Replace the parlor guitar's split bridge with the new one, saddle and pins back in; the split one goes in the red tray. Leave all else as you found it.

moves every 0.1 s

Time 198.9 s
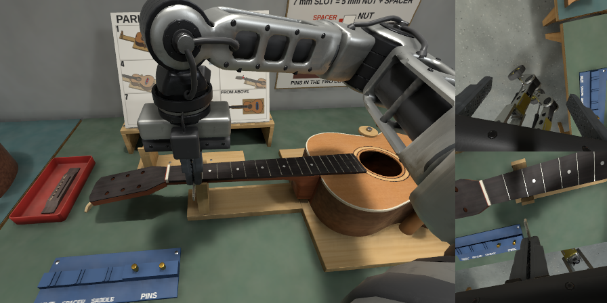C541 R490568314499600500600501508002e554527334 L400564239500600500534500594110e384530171 E470541

R557501533
R557501532
R557501532
R557501532
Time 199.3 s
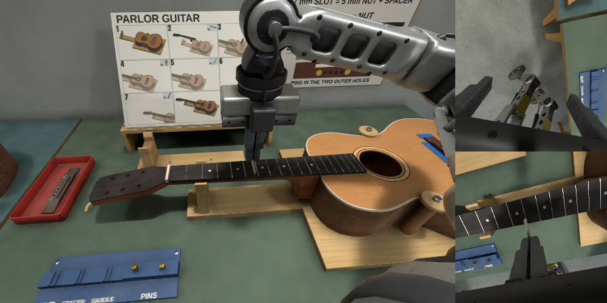C541 R514568328499600500600501508002e582530326 L400564239500600500534500594110e384530171 E470541

R556500532
R556500532
R556500533
R556500533
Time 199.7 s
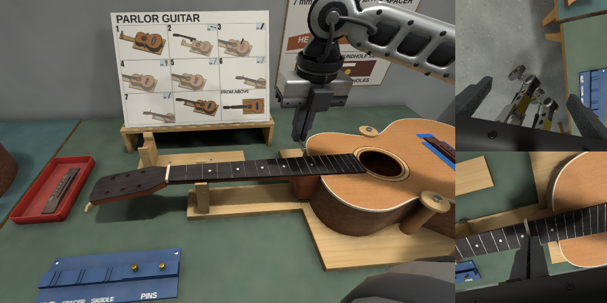C541 R539568342499600500600501508002e601531312 L400564239500600500534500594110e384530171 E470541

R556500532
R556500531
R558500528
R560500524
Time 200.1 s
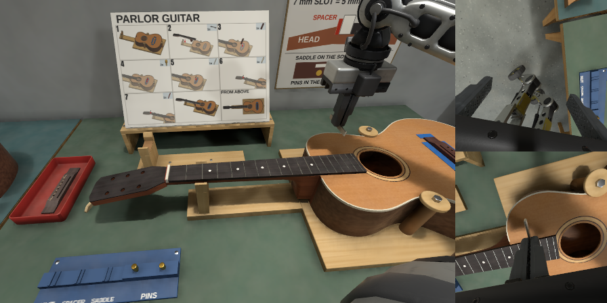C541 R564568354499600500600501508002e609530302 L400564239500600500534500594110e384530171 E470541

R562500516
R563500508
R563500499e513501475 Le501500500
R563501492e513503473
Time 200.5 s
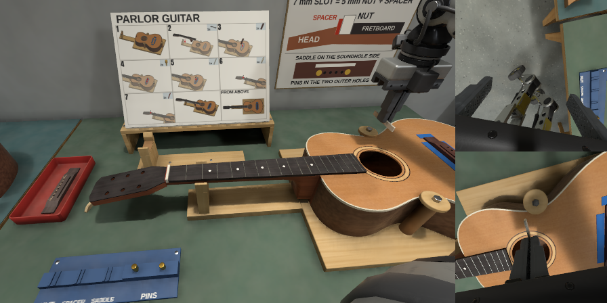C541 R592568356499600500600501508002e615530291 L400564239500600500534500594110e384530171 E470541

R562500485
R560500479
R558500477
R554503478
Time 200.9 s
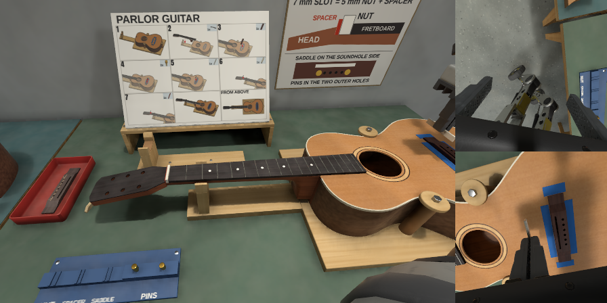C541 R618569348499600500600501508002e619530278 L400564239500600500534500594110e384530171 E470541

R541513484e505503482
R526523490
R512524496
R503519498
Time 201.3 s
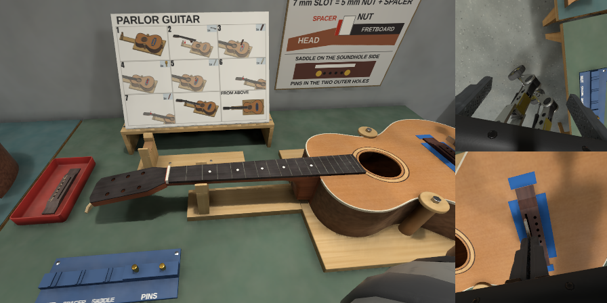C541 R628578344499600500600501508002e620531272 L400565239500600500534500594110e384530171 E470541

R500510500
R500504500
hold
hold
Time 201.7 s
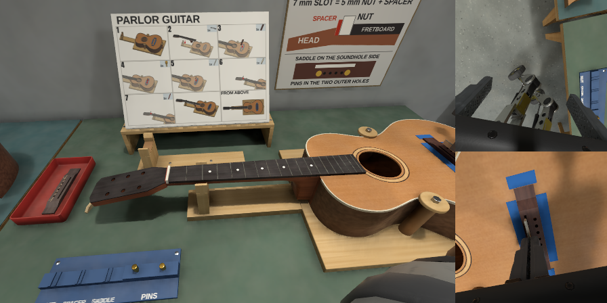C541 R628580344500600500600500508002e621531272 L400565239500600500534500594110e384530171 E470541

R499503501
R499506502
R500505502500499499500
hold
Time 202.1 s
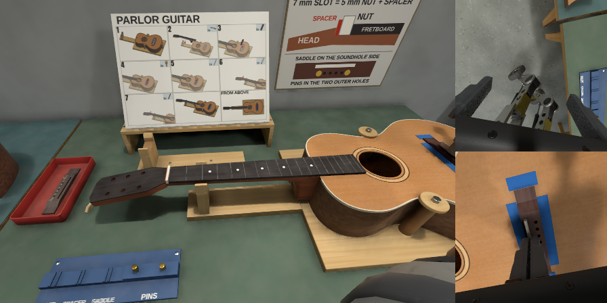C541 R628582344500600500600500509002e620531272 L400565239500600500534500594110e384530171 E470541

R500500500500500500500
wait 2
R500501499
R499502499
R500502500
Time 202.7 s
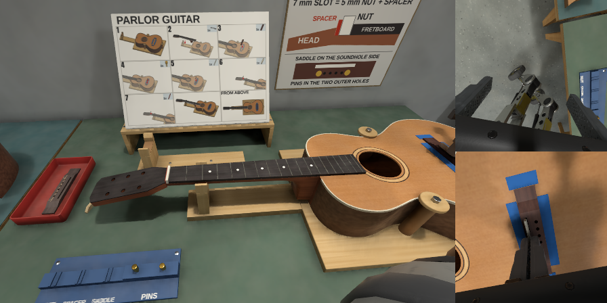C541 R627582344500600500600500508002e621531272 L400565239500600500534500594110e384530171 E470541

R500502500
R500503500
R500504500
R500504500
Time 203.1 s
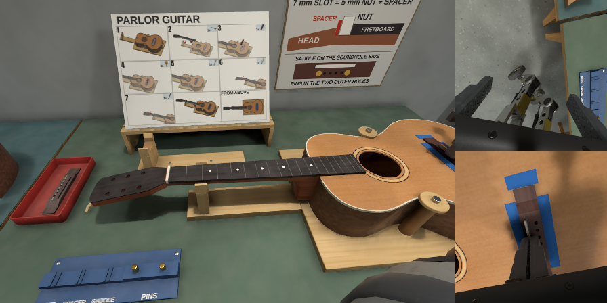C541 R628583344500600500600500508002e621531272 L400565239500600500534500594110e384530171 E470541

hold
hold
R500500500500500500514
hold
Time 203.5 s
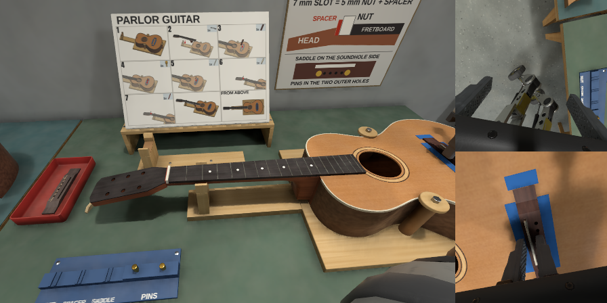C541 R628583344500600500600500508016e621531272 L400565239500600500534500594110e384530171 E470541

hold
hold
R499490500
R499473500
R487465498500497500508e500501501
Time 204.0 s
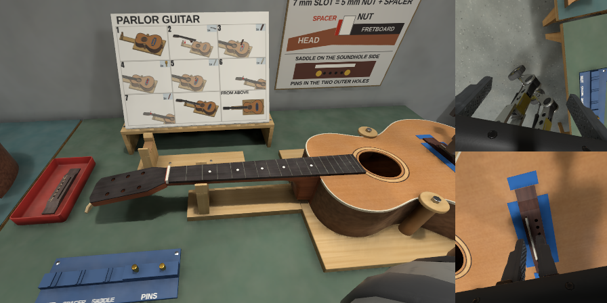C541 R627578344500600500600500508016e620530272 L400565239500600500534500594110e384530171 E470541

R466469494500491500500e500498498 Le500501500
R450480492500487500500e500491496
R442492489499485500500e500494499
R438499489499484500500
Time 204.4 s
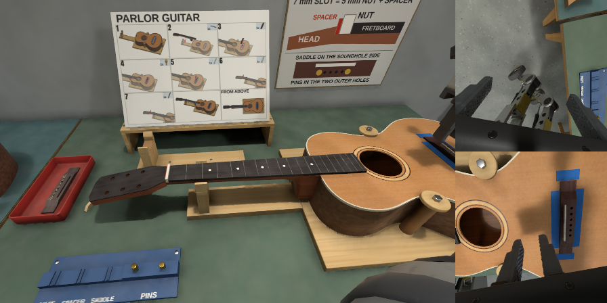C541 R608568341501600500597499525024e621528271 L400564239500600500534500594110e384529172 E470541

R437501490500484501500
R436501489500484501500
R436501489499484501500
R436501490499484501500e493504530
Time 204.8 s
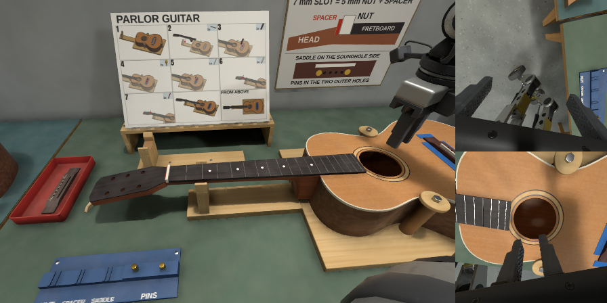C541 R581568336501600500588499548024e620528277 L400564239500600500534500594110e384530171 E470541

R436501490499484501500e490505535
R437500489500484501500e485503540
R437501488500484500500
R437500488500484500500
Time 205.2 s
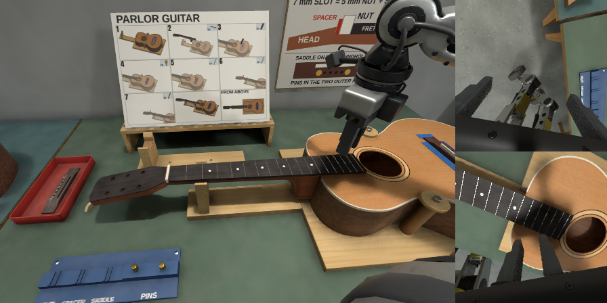C541 R554568331501600501574499567024e613529294 L400564239500600500534500594110e384530171 E470541

R438501486499484501500
R439501483499484501500e462501548
R440500480500484501500e456499546 Le500499499
R441500476500484501500e450499542
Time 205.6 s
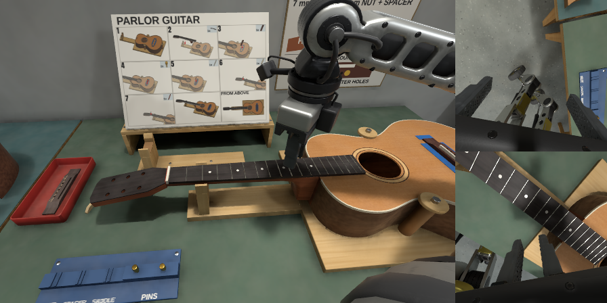C541 R527569324501600500555500583024e596531316 L400565239500600500534500594110e384530171 E470541

R443500473500484501500e445498538
R445500469500484500500
R446500467500484500500
R447501466499484501500
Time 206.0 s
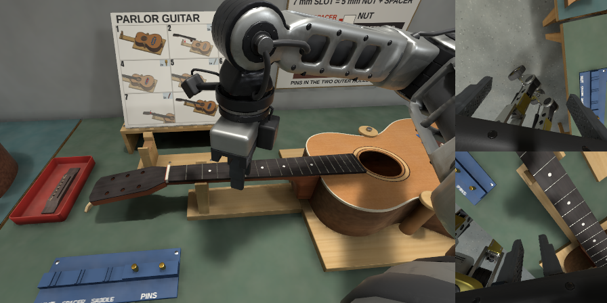C541 R503568311501600501534499594024e570529331 L400564239500600500534500594110e384529171 E470541

R448503465499484501500
R450512468500483501500
R453526474500482501500e443509501
R460539480499483500500
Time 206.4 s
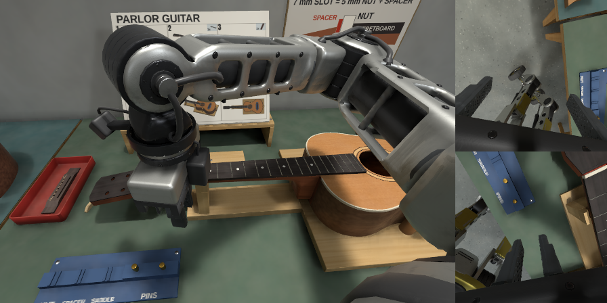C541 R481574298501600500509499600024e542531334 L400564239500600500534500594110e384529171 E470541

R468547487499486501500
R478548493500489501500
R488544497500494501500
R495535500500498501500
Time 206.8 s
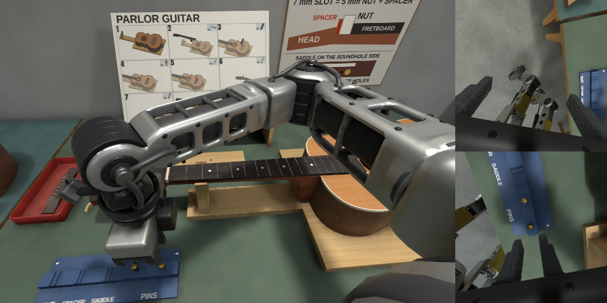C541 R471594293501600500492500600024e531541332 L400564239500600500534500594110e384530171 E470541

R499526501
R500516501
hold
hold
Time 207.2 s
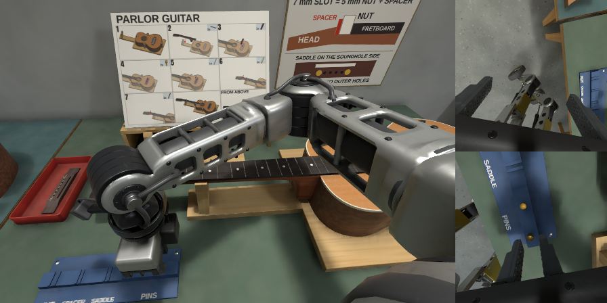C541 R470601293500600500492500600024e532545332 L400564239500600500534500594110e384530171 E470541

R501500500
hold
R500503500
R500509500
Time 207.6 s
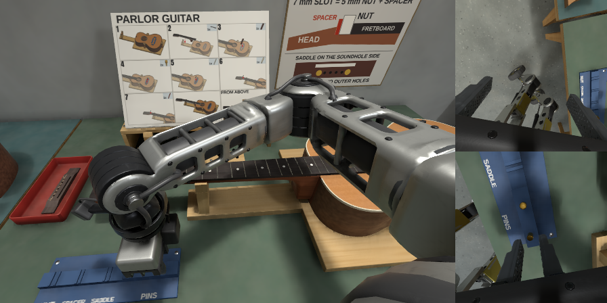C541 R471602294500600500492500600024e532545332 L400564239500600500534500594110e384530171 E470541

R500513499
R501512499500499500500
R500508500
hold
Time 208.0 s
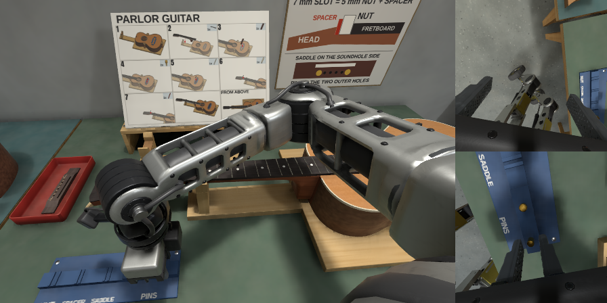C541 R471607293500600500491500600024e532548331 L400564239500600500534500594110e384530171 E470541

hold
R500500500500500500476
hold
hold
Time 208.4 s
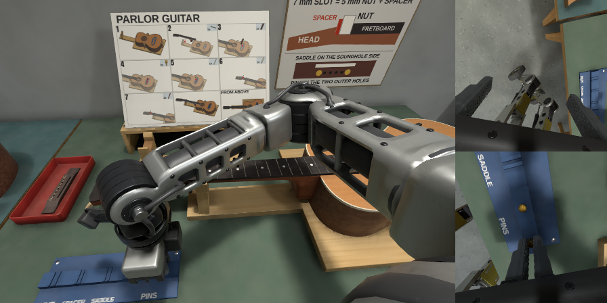C541 R471607293500600500491500600009e532548331 L400564239500600500534500594110e384530171 E470541

hold
R500499500
R500495500
R500489500
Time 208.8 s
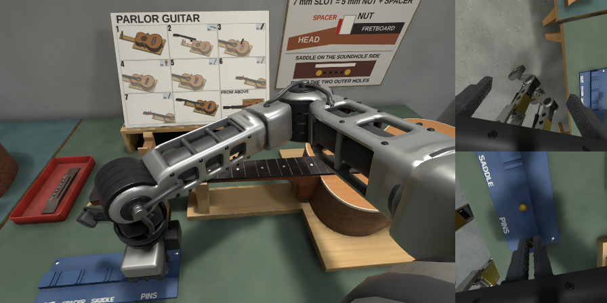C541 R471605293500600500491500600008e532547331 L400564239500600500534500594110e384530171 E470541

R500484500
R500483500
R501489500
R500496500
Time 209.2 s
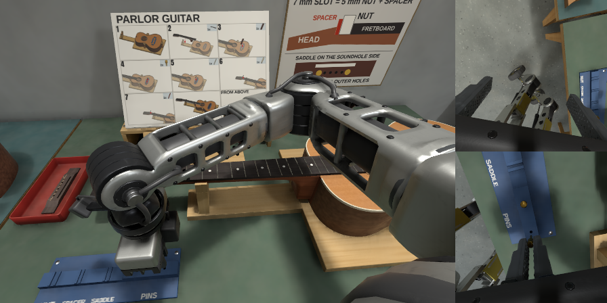C541 R471600293500600500491500600008e532544332 L400564239500600500534500594110e384530171 E470541

hold
hold
R501481500
R503461501
R512449505
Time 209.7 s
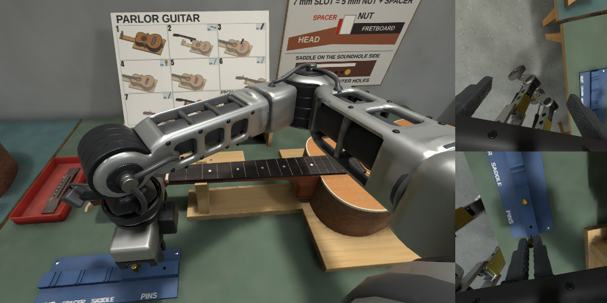C541 R471591294500600500491500600008e532540332 L400564239500600500534500594110e384530171 E470541

R523447509
R535452516
R543461522499500500500
R550477530
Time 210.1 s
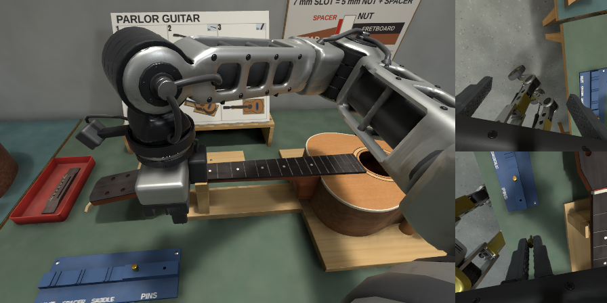C541 R485571300499600500491500600008e547530335 L400564239500600500534500594110e384530171 E470541

R553491535500500500500
R554498537
R554500538500500500500e570502476
R554500538e565501470
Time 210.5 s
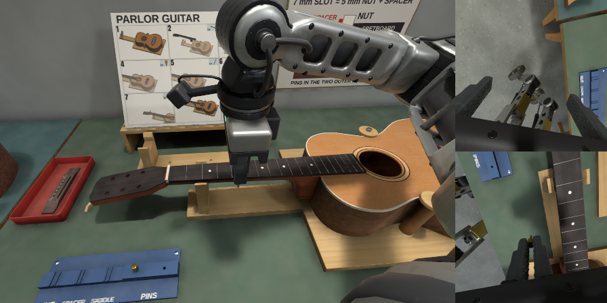C541 R508568315498600499491500600008e578531328 L400564239500600500534500594110e384530171 E470541

R554500538500500500500e558500465
R554500538
R554500537500500500500
R554500537
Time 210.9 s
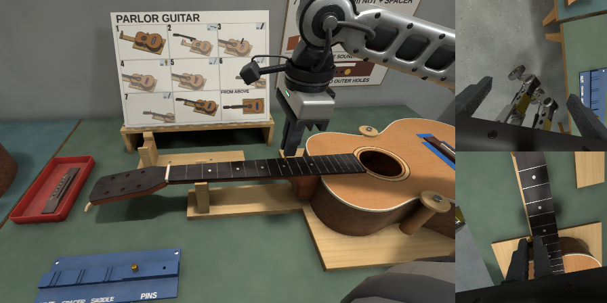C541 R531568332497600499491501600008e600531312 L400564239500600500534500594110e384530171 E470541

R554500538
R554500538
R554500537500500500500
R556500535
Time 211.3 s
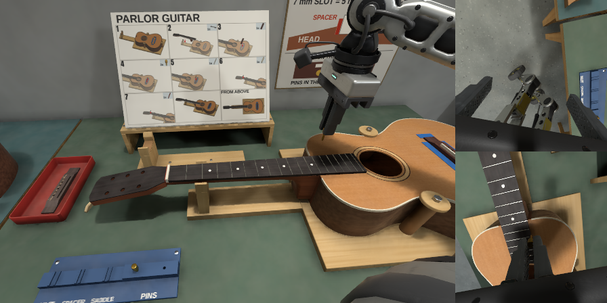C541 R555568348496600498491501600008e609530302 L400564239500600500534500594110e384530171 E470541

R558500531501500501500
R560499524
R562499517
R564499508
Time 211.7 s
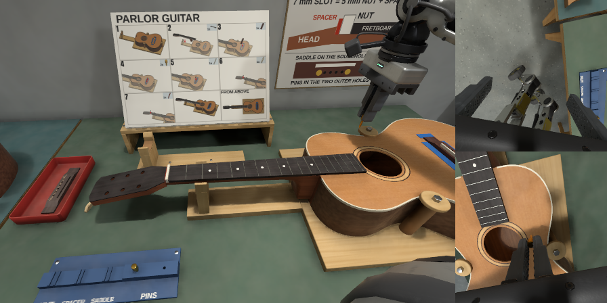C541 R581567358495600499491500600008e613529295 L400564239500600500534500594110e384530171 E470541

R565499501500500500500
R565498494e509500482
R563498489e508503483
R561499487500500500500e506501485
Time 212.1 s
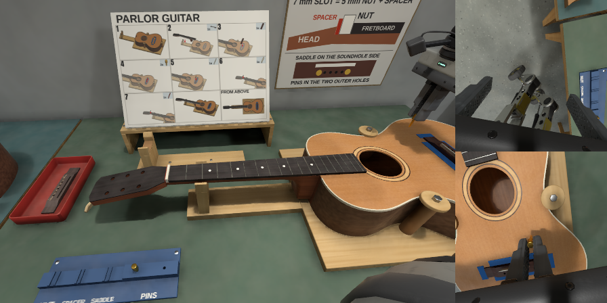C541 R609567356494600499491500600008e617529287 L400564239500600500534500594110e384530171 E470541

R558500487
R546508489
R532516493
R516519497
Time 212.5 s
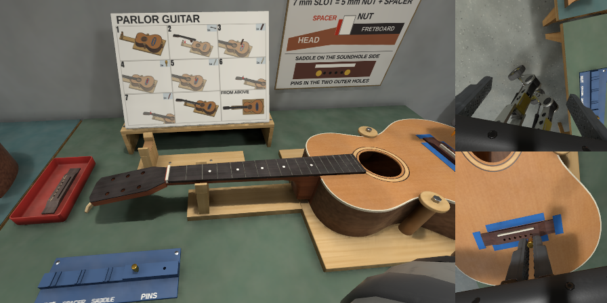C541 R629570351494600499491501600008e618529283 L400564239500600500534500594110e384530171 E470541

R505518499500500500500
R500511500
hold
hold
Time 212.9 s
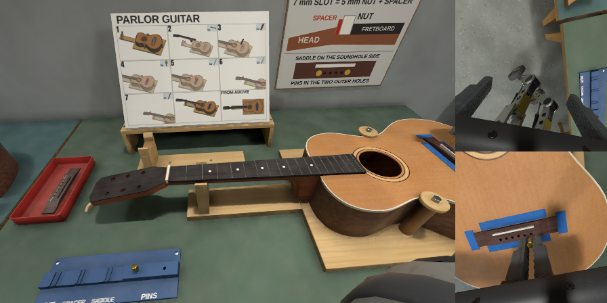C541 R631575351494600499491501600009e618529282 L400564239500600500534500594110e384530171 E470541

hold
R500502500
R500505500
R500505500
R501504500
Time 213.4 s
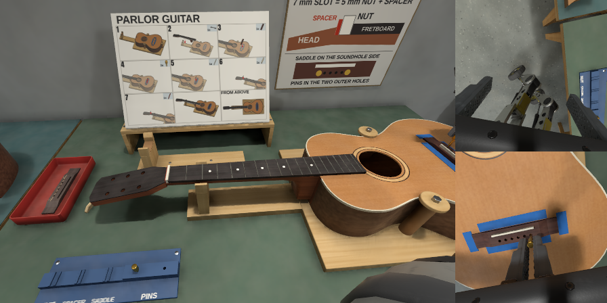C541 R631577351494600499491501600009e618529282 L400564239500600500534500594110e384530171 E470541

R501504499
R500504500
R500502500
hold
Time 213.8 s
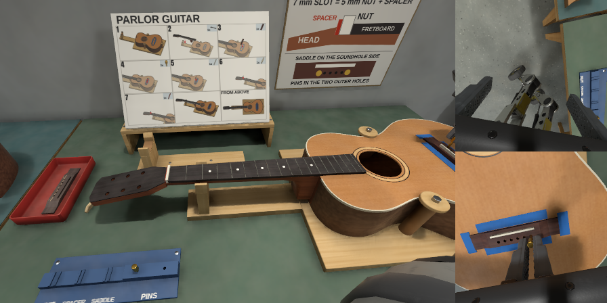C541 R631578351494600499491501600009e618529282 L400564239500600500534500594110e384530171 E470541

hold
R500503500
R500507500
R500509500
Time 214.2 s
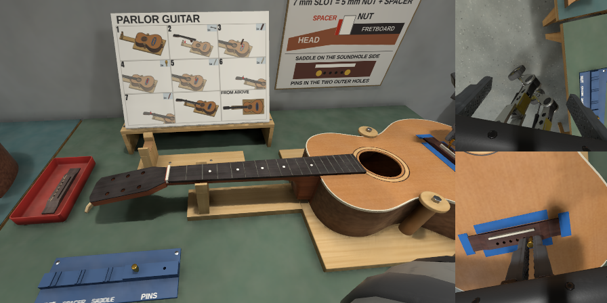C541 R631580351494600499491501600009e618529281 L400564239500600500534500594110e384530171 E470541

R500509500
R500508500
R500506500
R500503500
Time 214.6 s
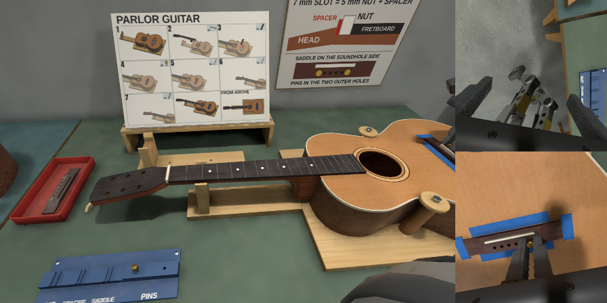C541 R631583351494600499491500600009e618529281 L400564239500600500534500594110e384530171 E470541

hold
hold
R500502500500500500516
hold
hold
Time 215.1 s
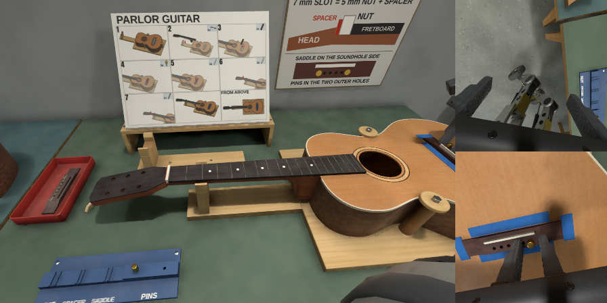C541 R631583351494600499491500600024e618529281 L400564239500600500534500594110e384530171 E470541

hold
R499490500
R498472500
R486465497e501500499
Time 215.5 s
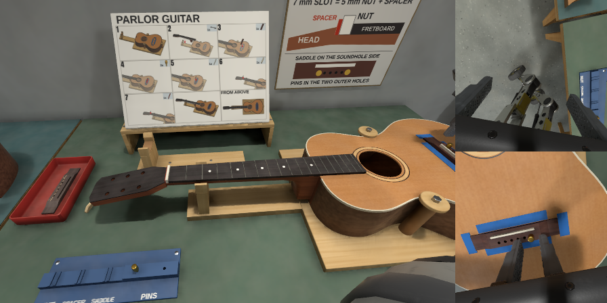C541 R630576351494600499491500600025e618528281 L400564239500600500534500594110e384530171 E470541

R466470492e503503492
R450481488
R442492486
R438498486499500499500
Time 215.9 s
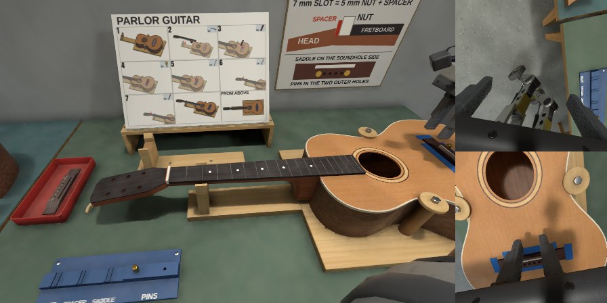C541 R608569346495600499491500600025e620529277 L400565239500600500534500594110e384530171 E470541

R437500486
R436501485
R436501485e497504512
R437501486
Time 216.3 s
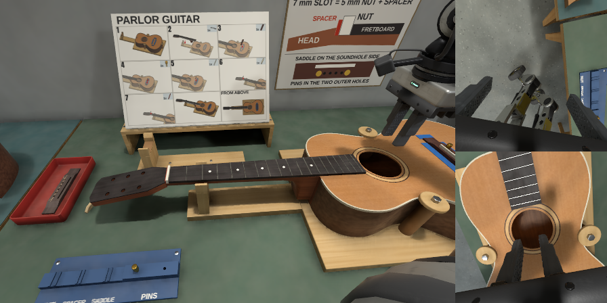C541 R581569340496600499491501600025e619529278 L400564239500600500534500594110e384529171 E470541

R437500486500500500500
R436500485
R436501485
R437501485
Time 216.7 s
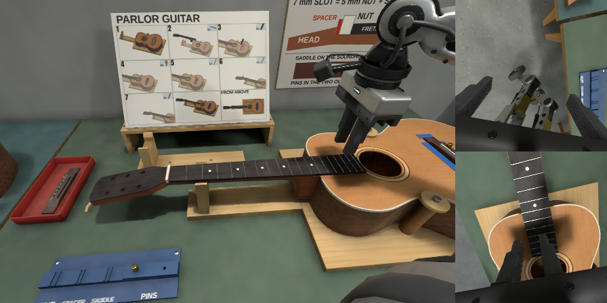C541 R554569333497600500491500600025e615529291 L400564239500600500534500594110e384530171 E470541

R438500484500501500500
R438500482
R439500480
R440500478e453500546 Le499500500
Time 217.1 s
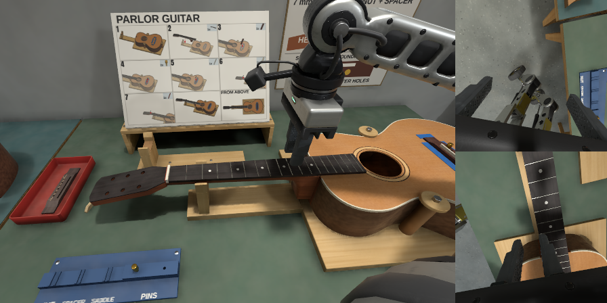C541 R527569325498600500492500600025e600531312 L400564239500600500534500594110e384530171 E470541

R440500477500500500500e446498543
R441500475e440497538
R442501473
R444500471500500500500
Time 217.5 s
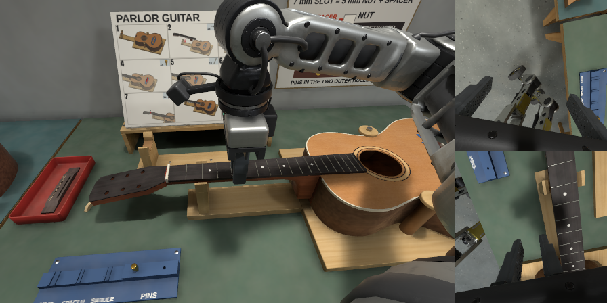C541 R501568314498600500492500600025e574530329 L400564239500600500534500594110e384529171 E470541

R444500470
R444501469500500500500
R444502469
R447511472500500500500
